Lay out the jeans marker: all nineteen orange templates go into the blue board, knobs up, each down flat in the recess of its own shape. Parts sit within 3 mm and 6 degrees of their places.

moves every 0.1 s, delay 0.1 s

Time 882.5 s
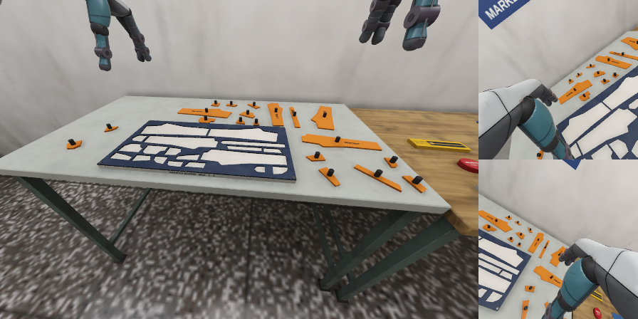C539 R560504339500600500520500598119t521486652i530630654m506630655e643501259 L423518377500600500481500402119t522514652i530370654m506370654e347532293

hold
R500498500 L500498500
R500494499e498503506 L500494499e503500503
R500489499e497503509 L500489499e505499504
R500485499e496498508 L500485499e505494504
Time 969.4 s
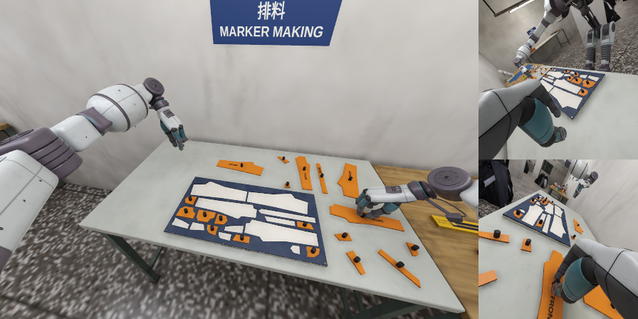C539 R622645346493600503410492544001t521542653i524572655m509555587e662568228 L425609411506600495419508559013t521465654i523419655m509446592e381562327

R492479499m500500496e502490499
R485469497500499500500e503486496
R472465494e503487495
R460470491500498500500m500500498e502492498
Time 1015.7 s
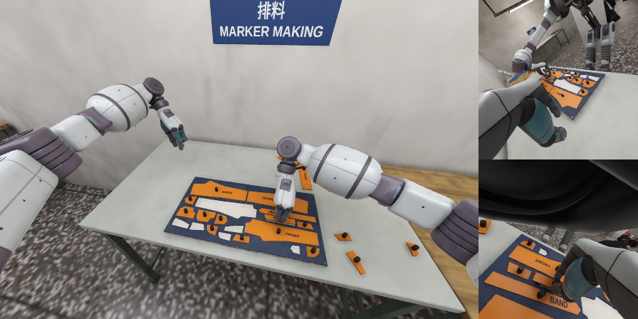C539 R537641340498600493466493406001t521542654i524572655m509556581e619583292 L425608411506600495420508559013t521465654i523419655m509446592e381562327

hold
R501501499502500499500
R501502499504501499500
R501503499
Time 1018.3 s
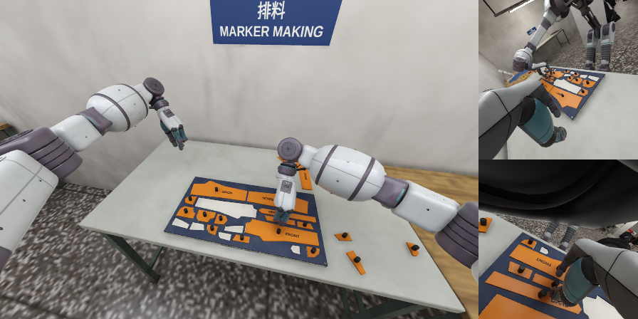C539 R538641339498600498466497406013t521534654i523582655m509554591e621583291 L425608411506600495420508559013t521465654i523419655m509446592e381562327

R511476519500509501500e505487501
R519488531499516500500e504493499
R526497542499521500500e502495500
R530500548499523500500e501495501
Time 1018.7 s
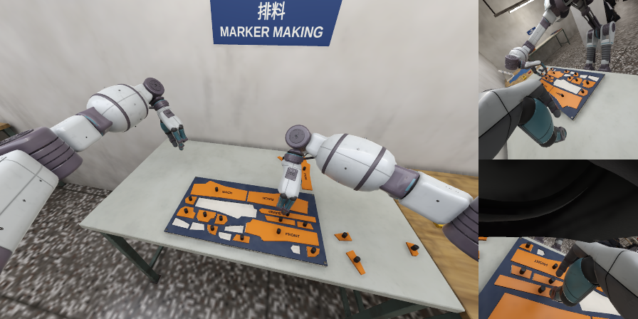C539 R542632347497600497454497411013t521534654i523582655m509554592e623579292 L425608411506600495419508559013t521465654i523419655m509446592e381562327

R531500550500525500500e500496502
R531500550500525500500e498496503
R531500550500525500500e496495505
R531501550501525500500e494495507
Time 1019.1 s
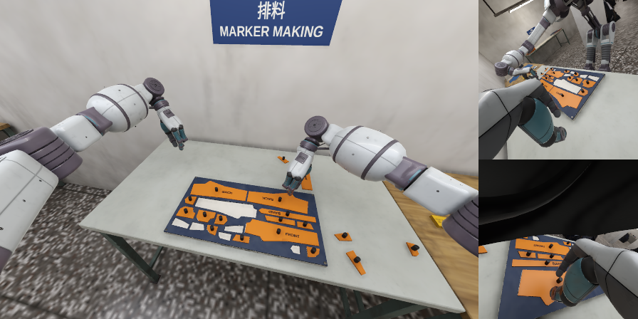C539 R555632368496600496426495433013t521534654i523582655m509554592e622577293 L425608411506600495419508559013t521465654i523419655m509446592e381562327

R531501551501526500500e492495508
R532500551501526500500e489494510
R531500550501525500500e486493513
R531501550501525500500e483492515
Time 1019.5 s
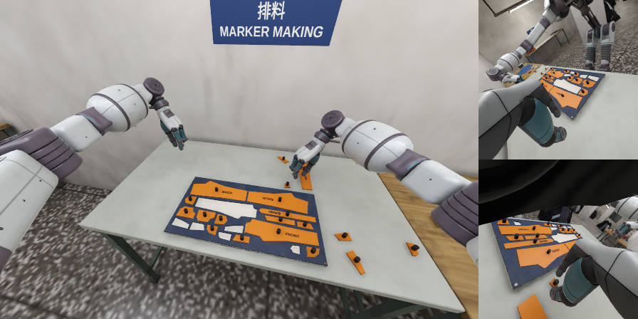C539 R568632390494600497406493466013t521534654i523582655m509554592e617575297 L425609411506600495419508559013t521465654i523419655m509446592e381562327

R529503548501524500500e479492517
R527505545501523500500
R520512534501517499500
R513518522502511499500
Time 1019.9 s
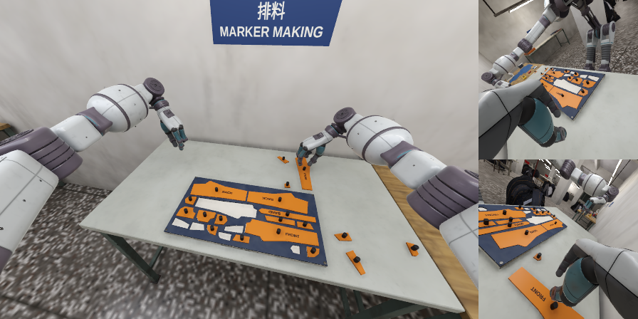C539 R580633410491600499400491500013t521534654i523582655m509554592e607571306 L425609411506600495419508559013t521465654i523419655m509446592e381562327

R506516512502505499500
R503511504
R500505501
hold
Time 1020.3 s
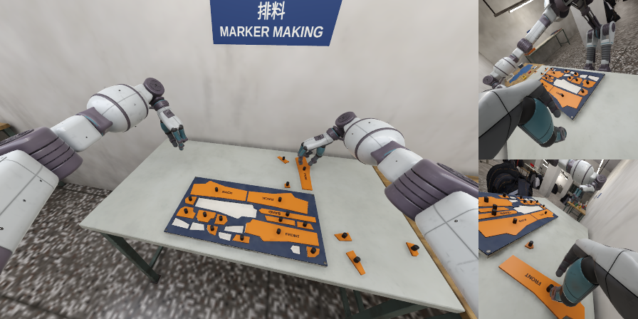C539 R584639416492600500401492510013t521534654i523582655m509554592e599571310 L425609411506600495420508559013t521465654i523419655m509446592e381562327

hold
R500505500500500499500
R500509500t500503500i500497500
R500512500t500507500i500493500
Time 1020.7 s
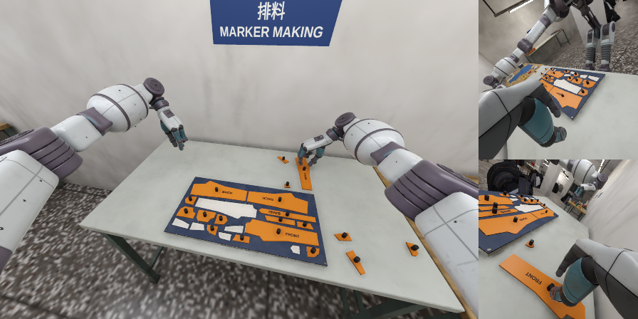C539 R584640416493600501401493510013t521534654i523582655m509554592e599572310 L425609411506600495419508559013t521465654i523419655m509446592e381562327

R500513500
R500512499t500506500i501493500
R500508500t500506500i501493500
Rt500500499i501493500
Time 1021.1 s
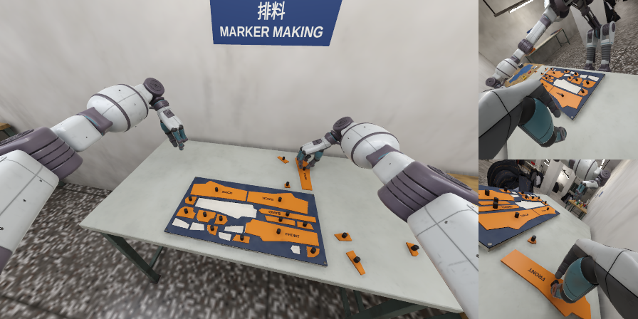C539 R584645415493600501401493510003t521541654i524575655m509554592e597574310 L425609411506600495420508559013t521465654i523419655m509446592e381562327

R500501500t500503499i500496499
Rt501507497i501494497m500500498
Rt501509498m500499496
Rt501509498i501494498
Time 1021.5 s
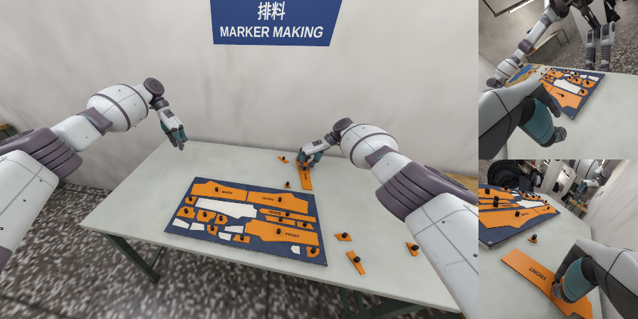C539 R584646416493600501401493510002t521541654i524571656m509554592e596574311 L425609411506600495420508559013t521465654i523419655m509446592e381562327

Ri501493498m500500496
R499499500m500500496
R499495500t501506499i501492498m500500496
R498489499500501500500m500500496
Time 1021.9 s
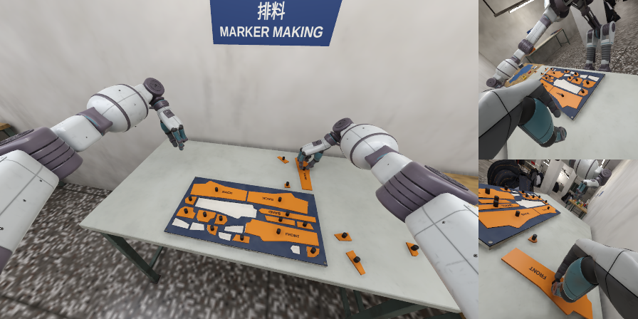C539 R584646415493600501401493510000t521543653i524573655m509554588e596574311 L425609411506600495420508559013t521465654i523419655m509446592e381562327

R493480496500504500500
R487474491500506500500t501507498m500501497e543500475
R483472488501508500500e544499473
R475479483500512501500e543502469
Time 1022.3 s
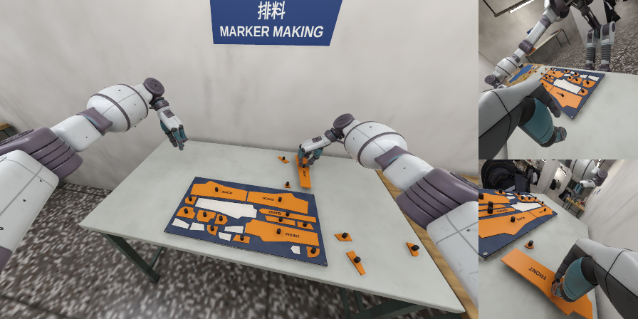C539 R581639414494600501401494515000t521542654i524572655m509554583e608574304 L425609411506600495419508559013t521465654i523419655m509446592e381562327

R468486479500515501500
R461493475500518501500
R455495472501521501500
R451498469501523502500
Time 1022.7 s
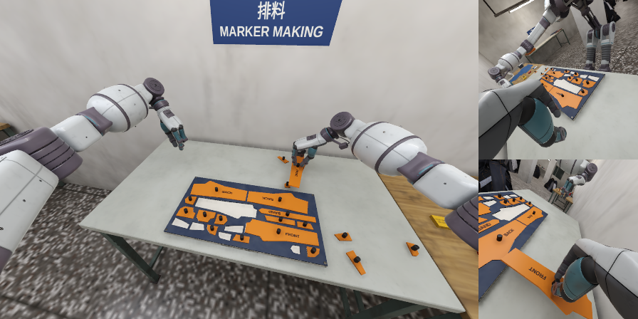C539 R568632406495600502407495535000t521543654i524572655m509555582e624575291 L425608411506600495420508559013t521465654i523419655m509446592e381562327

R450499469500523502500e522495478
R451500469500522502500e515497484
R452500471501522501500e508502490
R453501471500521501500
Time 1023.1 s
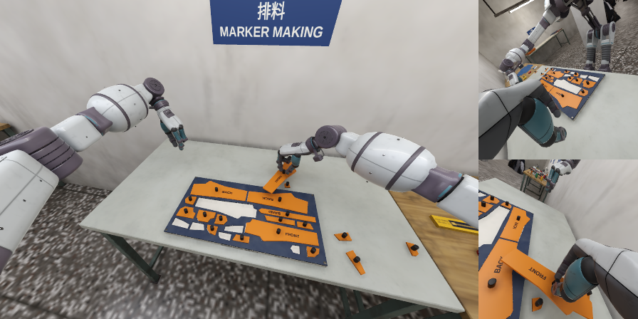C539 R548632393496600505423494564000t521543653i524572655m509555582e634574282 L425608411506600495420508559013t521465654i523419655m509446592e381562327

R453500471500521501500
R452500470500522501500
R451500470500523501500
R450499471500524500500
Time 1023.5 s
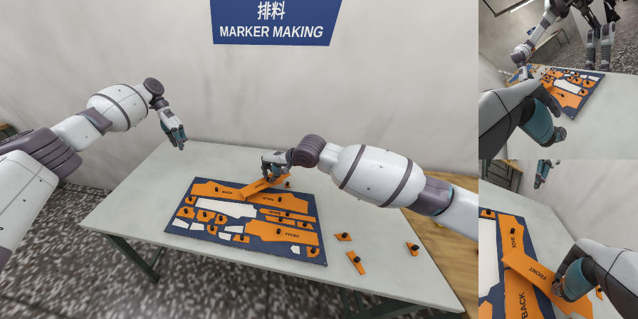C539 R528632380497600506447493585000t521543653i524572655m509555582e632578282 L425609411506600495420508559013t521465654i523419655m509446592e381562327

R450500470500524499500
R449500470500524499500e459523526
R450499470500524500500e452521529
R451499471500523499500e446521529
